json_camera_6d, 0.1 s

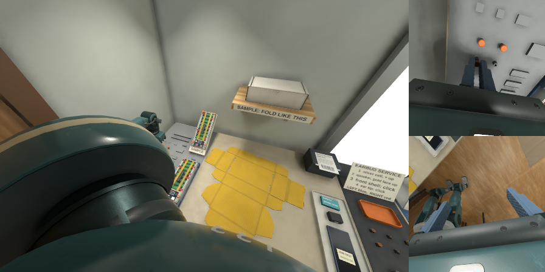R 455 290 -10, 0 75 66, 68 48 -55, 110. L -269 69 802, 0 75 67, 93 24 -27, 10. Base. Head 47 41. Camera 611, 0 -75 -66
{"right": {"position": [0.455, 0.290, -0.010], "rotation": [0.731, -0.450, 0.513, 0.683, 0.482, -0.549], "gripper": 0.110}, "left": {"position": [-0.269, 0.069, 0.802], "rotation": [0.365, -0.621, 0.694, 0.931, 0.241, -0.274], "gripper": 0.010}, "base": [0.000, 0.000, 0.000], "head": [0.819, 0.720]}

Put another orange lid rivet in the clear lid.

{"right": {"position": [0.455, 0.290, -0.010], "rotation": [0.731, -0.450, 0.513, 0.683, 0.483, -0.549], "gripper": 0.110}, "left": {"position": [-0.261, 0.064, 0.771], "rotation": [0.365, -0.620, 0.694, 0.931, 0.241, -0.274], "gripper": 0.006}, "base": [0.000, 0.000, 0.000], "head": [0.818, 0.720]}
